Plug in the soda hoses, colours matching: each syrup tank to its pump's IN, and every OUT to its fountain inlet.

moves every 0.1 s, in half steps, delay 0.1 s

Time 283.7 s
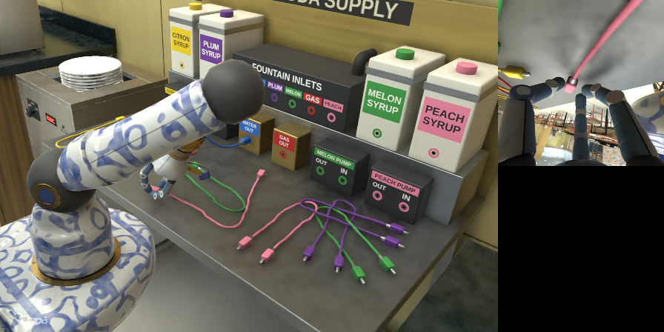C529 R447653491453586520453495412021t500464646i508505646m491505647e497556411

R566484479460556500500
R566486479457562498500
R562490481456566495500
R556490482458568493500
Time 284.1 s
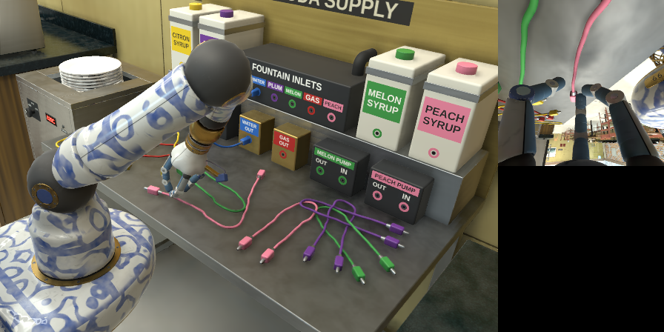C529 R461650486460591513424475439021t500464646i508505646m491505647e490547410

R552490484460568493500
R552492484462570491500
R551494485461570489500
R550492487464572485500
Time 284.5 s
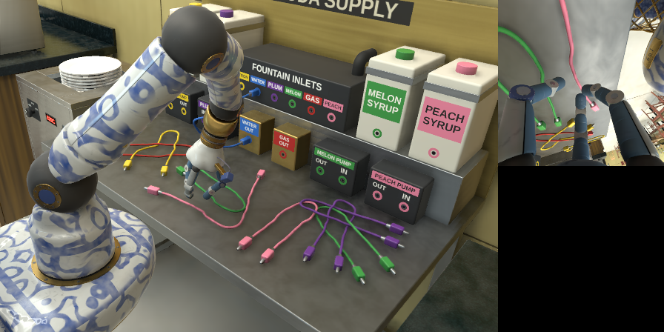C529 R473648482469595503405469494021t500464646i508505646m491505647e481538417

R548492486468572483500
R546494485469572482500
R545494486470574480500
R545494486471574478500
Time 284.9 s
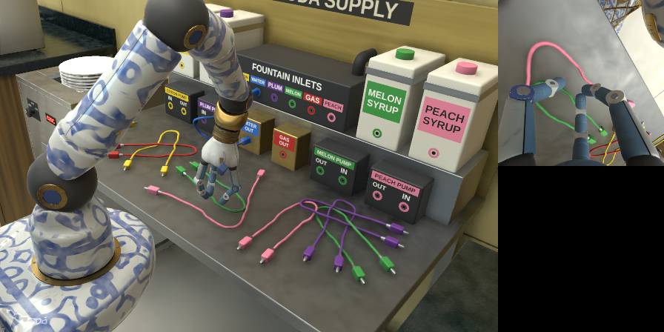C529 R484647478479597493415485550021t500464646i508505646m491505647e474533425

R544496485472574477500
R547496487475574474500
R548494486477574470500
R546494485480572470500
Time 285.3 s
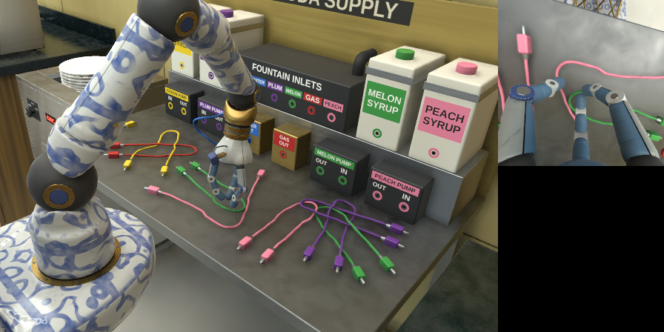C529 R494646475488598482454511588021t500464646i508505646m491505647e470531433

R546496485481572468500
R548496486483572465500
R548496486485572464500
R550496483489572462500
